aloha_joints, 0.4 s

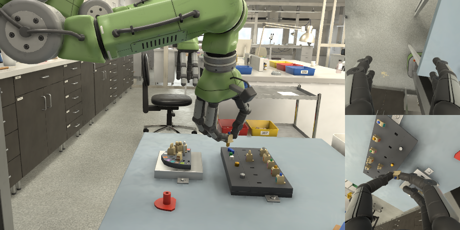R joints -3 -23 55 73 155 120 -63, 465 -108 101, 10 28 -95, -87 -44 -22, 10, tips 18 -25 146, 18 1 140, -18 8 146, -18 -99 132. L joints 20 -20 71 58 55 -141 125, 453 332 157, 0 0 -100, 0 -100 0, 126, tips 18 74 147, 18 -74 147, -18 -74 147, -18 74 147. Torso joints 841. Base. Camera 307 -755 298, 9 97 -24, 100 -9 2
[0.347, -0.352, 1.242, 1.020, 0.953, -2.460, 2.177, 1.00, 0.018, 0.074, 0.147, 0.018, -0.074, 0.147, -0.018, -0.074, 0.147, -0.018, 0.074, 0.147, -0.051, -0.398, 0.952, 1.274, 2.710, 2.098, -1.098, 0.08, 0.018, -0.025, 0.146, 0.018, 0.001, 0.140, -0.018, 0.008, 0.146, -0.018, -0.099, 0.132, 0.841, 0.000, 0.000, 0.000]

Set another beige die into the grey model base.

[0.347, -0.352, 1.242, 1.020, 0.953, -2.459, 2.177, 1.00, 0.018, 0.074, 0.147, 0.018, -0.074, 0.147, -0.018, -0.074, 0.147, -0.018, 0.074, 0.147, -0.064, -0.505, 1.027, 1.288, 2.682, 2.202, -1.450, 0.00, 0.018, -0.019, 0.144, 0.018, -0.005, 0.137, -0.018, 0.008, 0.146, -0.018, -0.099, 0.132, 0.841, 0.000, 0.000, 0.000]
